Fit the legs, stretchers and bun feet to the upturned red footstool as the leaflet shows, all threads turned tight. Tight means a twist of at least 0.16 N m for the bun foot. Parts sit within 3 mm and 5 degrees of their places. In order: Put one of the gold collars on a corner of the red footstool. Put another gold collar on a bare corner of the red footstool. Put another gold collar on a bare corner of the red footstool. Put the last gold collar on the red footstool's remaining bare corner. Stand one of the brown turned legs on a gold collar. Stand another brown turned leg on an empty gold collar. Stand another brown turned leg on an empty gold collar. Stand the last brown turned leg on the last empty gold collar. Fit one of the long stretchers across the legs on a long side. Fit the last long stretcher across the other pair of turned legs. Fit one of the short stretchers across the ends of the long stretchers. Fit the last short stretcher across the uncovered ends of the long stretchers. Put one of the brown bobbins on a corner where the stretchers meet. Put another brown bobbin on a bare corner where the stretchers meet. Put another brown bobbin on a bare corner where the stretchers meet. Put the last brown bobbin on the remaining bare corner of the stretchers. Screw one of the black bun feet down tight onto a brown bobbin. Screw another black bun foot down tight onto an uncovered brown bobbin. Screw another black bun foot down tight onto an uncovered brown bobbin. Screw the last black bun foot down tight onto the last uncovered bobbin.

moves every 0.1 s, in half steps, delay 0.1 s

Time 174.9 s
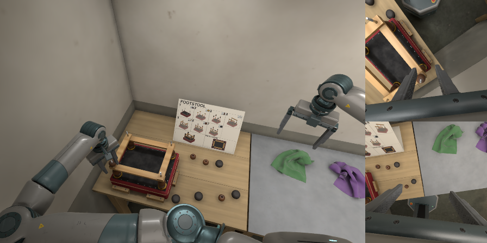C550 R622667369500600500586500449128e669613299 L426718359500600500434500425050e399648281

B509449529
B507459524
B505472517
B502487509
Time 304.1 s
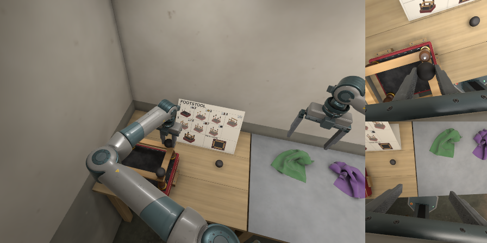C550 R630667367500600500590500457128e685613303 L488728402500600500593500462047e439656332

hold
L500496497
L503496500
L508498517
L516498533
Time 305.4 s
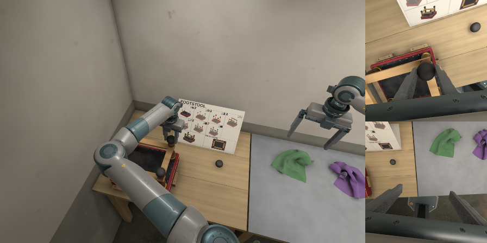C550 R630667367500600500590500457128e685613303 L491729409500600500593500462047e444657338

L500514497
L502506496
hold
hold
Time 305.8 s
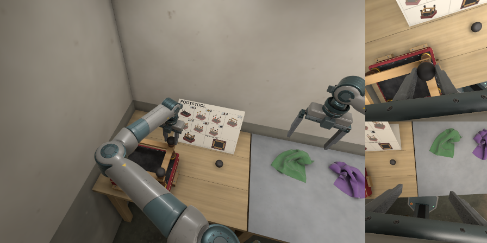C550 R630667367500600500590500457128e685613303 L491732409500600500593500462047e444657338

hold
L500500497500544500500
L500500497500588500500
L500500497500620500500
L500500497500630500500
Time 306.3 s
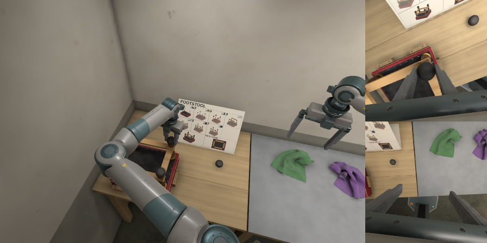C550 R630667367500600500590500457128e685613303 L491732409500600500583500444047e444657338

L500500497500634500500
L500500497500634500500
L500500497500634500500
L502500496500634500500e502498503
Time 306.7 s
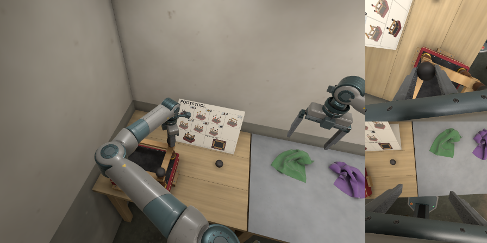C550 R630667367500600500590500457128e685613303 L491732409500600500520500402047e444658338

L502500496500636500500
L502500496500636500500
L501500494500634500500
L501500494500634500500
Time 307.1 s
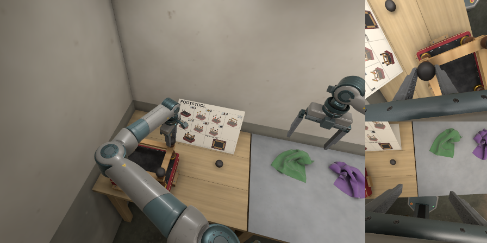C550 R630667367500600500590500457128e685613303 L491732409500600500444500417047e444658338

L501500494500634500500
L501500494500634500500
L501500494500634500500e503494508
L501500494500628500500
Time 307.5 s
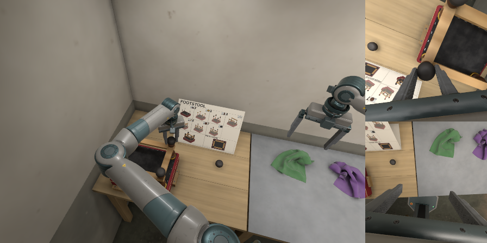C550 R630667367500600500590500457128e685613303 L491732409500600500402500481047e444658338

L501500494500594500500
L499500496500552500510
L499500496500512500509
L500498497500484500500
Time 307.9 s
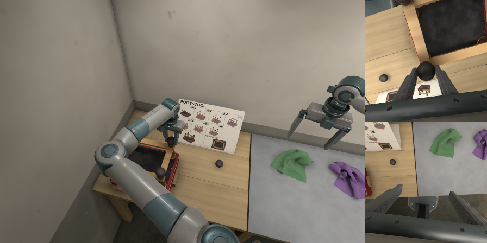C550 R630667367500600500590500457128e685613303 L491732409500600500408500539055e444657338

L502496496500444500500
L503496498500406500500
L502496496500380500500
L500496497500370500500
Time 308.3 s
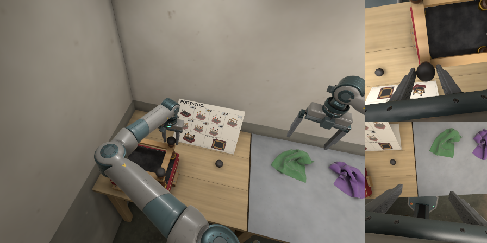C550 R630667367500600500590500457128e685613303 L491732409500600500401500514056e444657338

L500496497500366500500
L500496497500366500500
L502498496500366500500
L502498496500366500500
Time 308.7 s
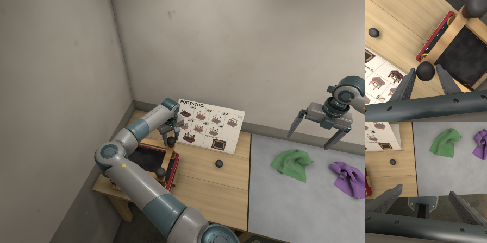C550 R630667367500600500590500457128e685613303 L491732409500600500420500440056e444658338

L502498496500366500500e503494508
L502496499500366500500
L502496499500366500500
L500496497500366500500
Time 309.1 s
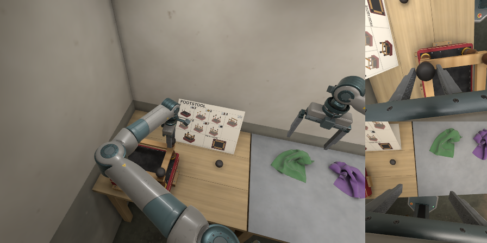C550 R630667367500600500590500457128e685613303 L491732409500600500487500401056e444657338

L502498496500364500500
L500498497501364502500
L502498496501366502500
L502496496500366500500
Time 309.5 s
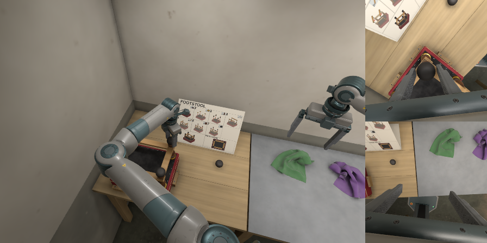C550 R630667367500600500590500457128e685613303 L491732409500600500562500422056e444658338

L502496496500366500500
L500496497500366500500
L500498497500366500500e502498503
L500498497500366500500
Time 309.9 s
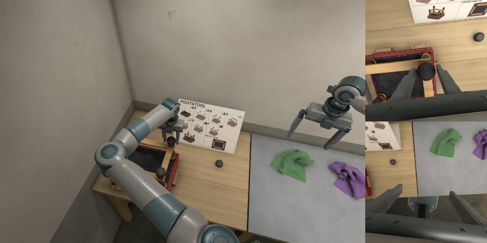C550 R630667367500600500590500457128e685613303 L491732409500600500599500490056e444658338

L500496497501366502500
L500498497501366502500
L502498496500366500500
L502498496500366500500
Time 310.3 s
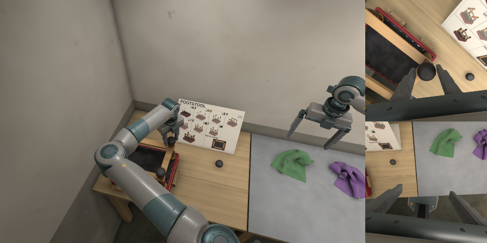C550 R630667367500600500590500457128e685613303 L491732409500600500577500564056e444658338

L500496497500364500500
L500496497500364500500e503494508
L502496499500366500500
L502496499500374500500
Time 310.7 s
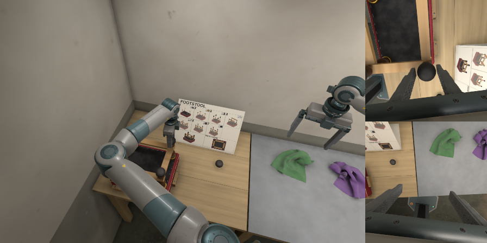C550 R630667367500600500590500457128e685613303 L491732409500600500507500600056e444658338

L502498496500410500500
L502498496500452500500
hold
hold
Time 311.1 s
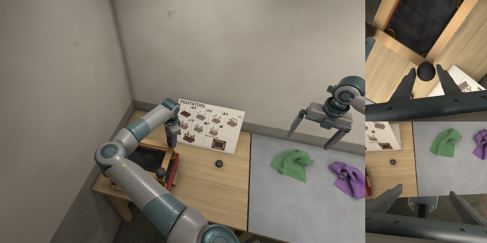C550 R630667367500600500590500457128e685613303 L491732409500600500451500587056e444657338

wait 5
L502496496
hold
hold
hold
L500498497500508500460
L500498497500522500460
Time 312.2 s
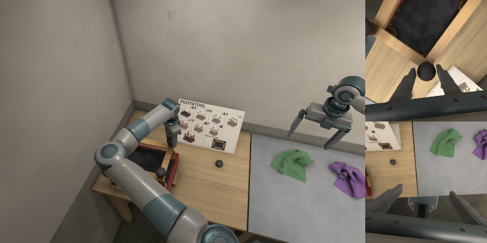C550 R630667367500600500590500457128e685613303 L491732409500600500450500586056e444657338

L501498494500558500460
L501498494500594500490
L501498494500620500490
L501498494500632500490
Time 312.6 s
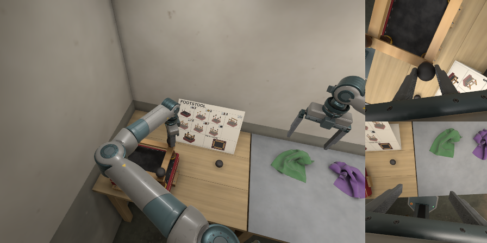C550 R630667367500600500590500457128e685613303 L491732409500600500476500597048e444658338

L501498494500634500500
L501498494500636500500
L501498494500636500500
L501498494500636500500e502498503
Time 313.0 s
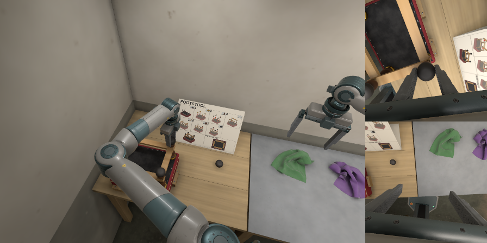C550 R630667367500600500590500457128e685613303 L491732409500600500551500586048e444658338

L501498494500634500500
L501498494500634500500
L501498494500636500500
L501498494500636500500
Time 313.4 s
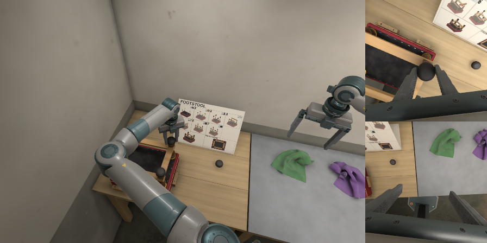C550 R630667367500600500590500457128e685613303 L491732409500600500597500523048e444658338

L501498494500636500500
L501498494500636500500e502494506
L501498494500636500500
L499498493500634500500
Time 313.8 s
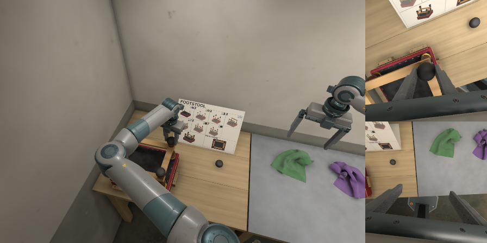C550 R630667367500600500590500457128e685613303 L491732409500600500584500446048e444658338

L499498493500634500500
L499498493500634500500
L501498494500636500500
L501498494500636500500
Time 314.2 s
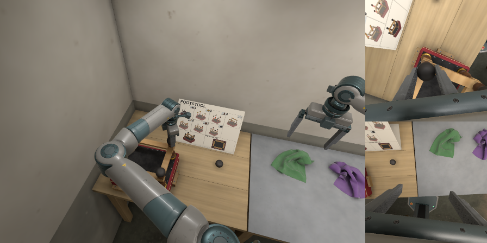C550 R630667367500600500590500457128e685613303 L491732409500600500520500402048e444657338

L499498496500636500500
L499498496500636500500
L499498496500636500500
L499498496500634500500e502498503
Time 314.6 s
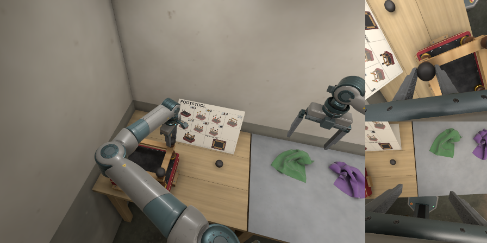C550 R630667367500600500590500457128e685613303 L491732409500600500443500418048e444658338

L499498496500634500500
L499498496500634500500
L499498496500634500500
L499498496500628500500
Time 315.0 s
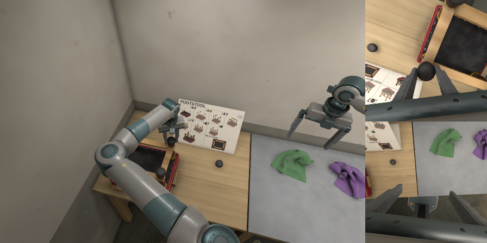C550 R630667367500600500590500457128e685613303 L491732409500600500401500483048e444658338

L501498494500592500500
L501498494500550500510
L501498494500512500509
L500498497500484500500
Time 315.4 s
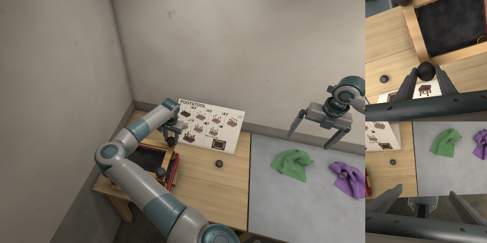C550 R630667367500600500590500457128e685613303 L491732409500600500409500541056e444658338

L502496499500444500500
L502496499500406500500e504498505
L503498498500380500500
L502498496500368500500
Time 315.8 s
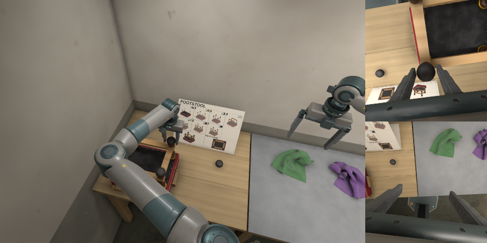C550 R630667367500600500590500457128e685613303 L491732409500600500401500516057e444658338

L502498496500366500500
L500496497500366500500
L500496497500366500500
L500496497500366500500e503496508
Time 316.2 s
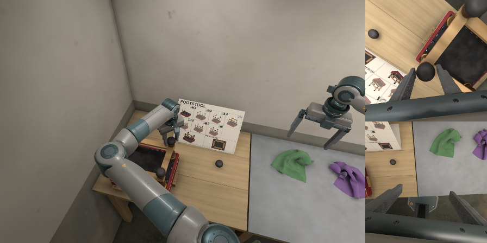C550 R630667367500600500590500457128e685613303 L491732409500600500419500442057e444658338

L500498497500366500500
L500496497500366500500
L502496496500366500500
L502496496500366500500
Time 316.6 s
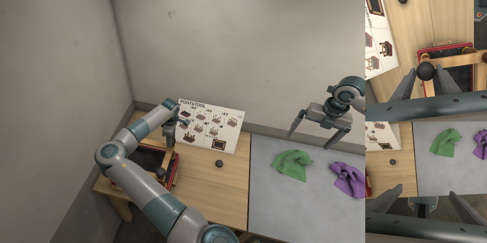C550 R630667367500600500590500457128e685613303 L491732409500600500485500401057e444658338

L502498496501366502500
L500498497501364502500
L502498499500364500500
L500498497500366500500e502498503
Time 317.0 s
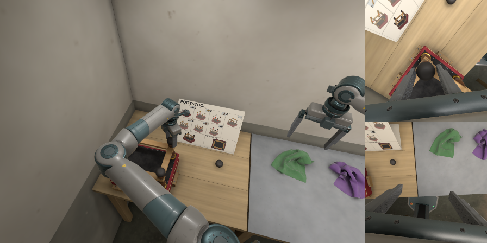C550 R630667367500600500590500457128e685613303 L491732409500600500561500420057e444658338

L502498496500366500500
L502496496501366502500
L502496496501366502500
L500496497500366500500
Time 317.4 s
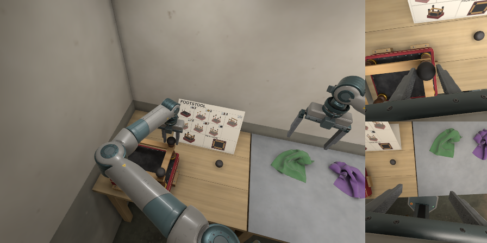C550 R630667367500600500590500457128e685613303 L491732409500600500599500488057e444658338

L500498497500366500500
L500498497500366500500
L500498497500366500500e503494508
L503496498501366502500
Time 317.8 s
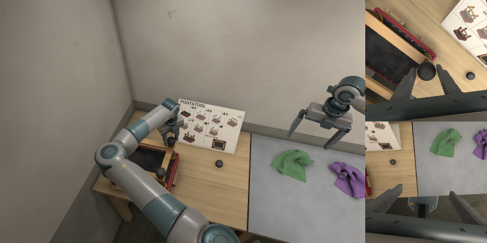C550 R630667367500600500590500457128e685613303 L491732409500600500578500563057e444658338

L502496499501364502500
L502496496500364500500
L500498497500366500500
L500498497500374500500
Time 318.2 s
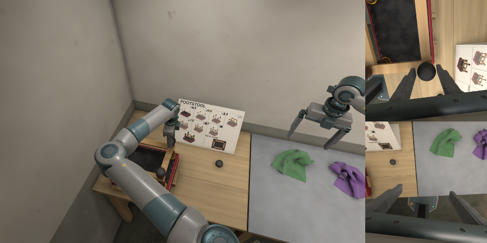C550 R630667367500600500590500457128e685613303 L491732409500600500509500600057e444657338

L500498497500410500500
L502496496500452500500
L502496496
hold
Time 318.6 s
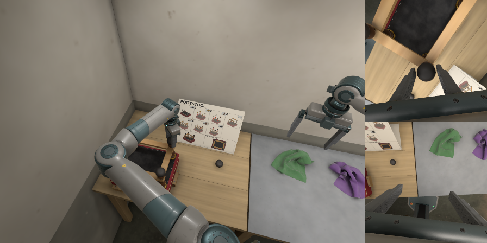C550 R630667367500600500590500457128e685613303 L491732409500600500452500588057e444658338

hold
hold
L500498497500508500460
L500498497500522500460
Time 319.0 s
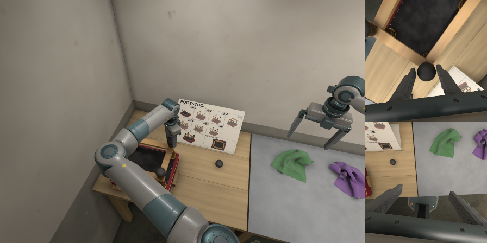C550 R630667367500600500590500457128e685613303 L491732409500600500451500587052e444658338

L502498496500558500490
L502498496500596500490
L502498496500620500490
L502498496500632500500
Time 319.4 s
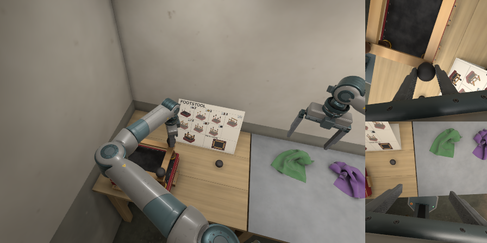C550 R630667367500600500590500457128e685613303 L491732409500600500487500599048e444658338

L502498496500634500500e502498503
L502498496500636500500
L502498493500636500500
L502498493500636500500
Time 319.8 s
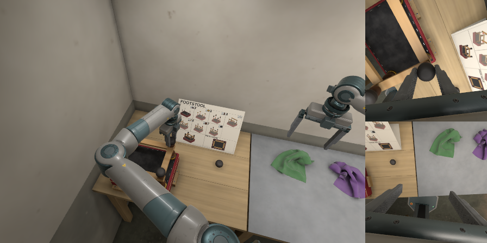C550 R630667367500600500590500457128e685613303 L491732409500600500561500579048e444658338

L502498493500634500500
L502498493500634500500
L502498493500634500500e502494506
L501498494500636500500
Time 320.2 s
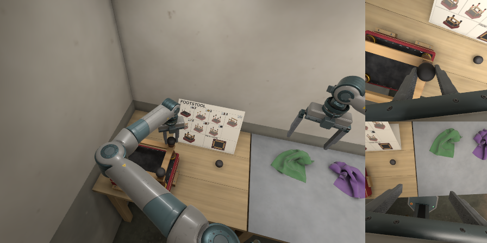C550 R630667367500600500590500457128e685613303 L491732409500600500599500512048e444658338

L499498493500636500500
L499498493500636500500
L499498493500636500500
L499498493500634500500
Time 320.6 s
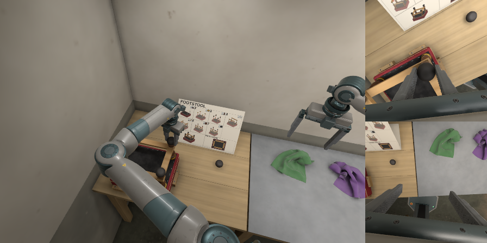C550 R630667367500600500590500457128e685613303 L492732409500600500577500436048e444657338

L499498493500634500500
L498498494500634500500
L498498494500636500500
L498498494500636500500
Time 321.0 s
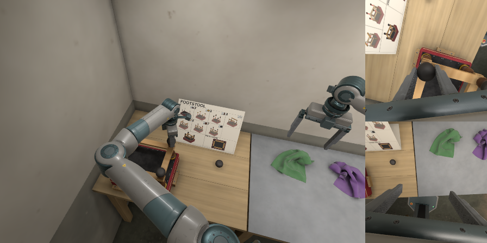C550 R630667367500600500590500457128e685613303 L492732409500600500508500400048e444658338

L498498494501636502500e504498505
L499498496501634502500
L499498496501634502500
L499498496500634500500
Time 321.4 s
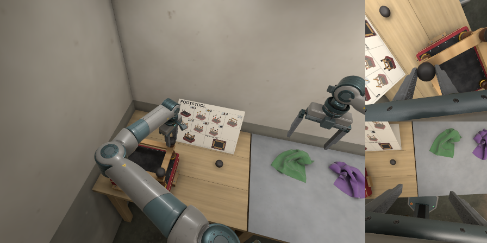C550 R630667367500600500590500457128e685613303 L492732409500600500434500425048e444658338

L499498496500636500500
L499498496500636500500
L499498496500634500500
L499498496500626500500e503494508
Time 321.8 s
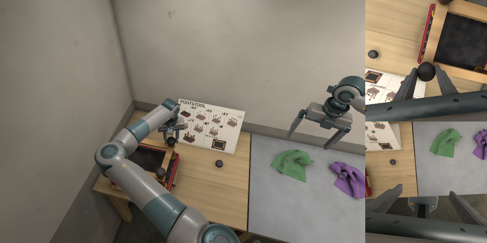C550 R630667367500600500590500457128e685613303 L491732409500600500400500495048e444658338

L500498497500592500500
L500498497500550500510
L500498497500512500509
L500498497500484500500
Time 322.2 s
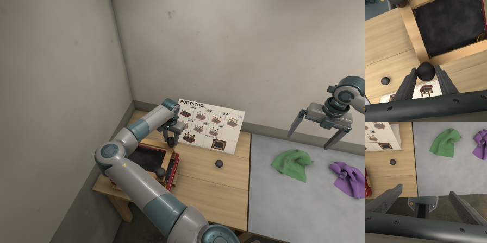C550 R630667367500600500590500457128e685613303 L491733409500600500410500543058e444657338

L500496497500444500500
L502496496500406500500
L502496496501380502500
L502498496501370502500
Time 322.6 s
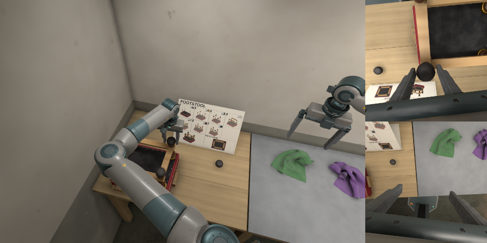C550 R630667367500600500590500457128e685613303 L491733409500600500400500509057e444657338

L502498499500366500500
L502498499500366500500
L500496497500366500500
L502496496500366500500
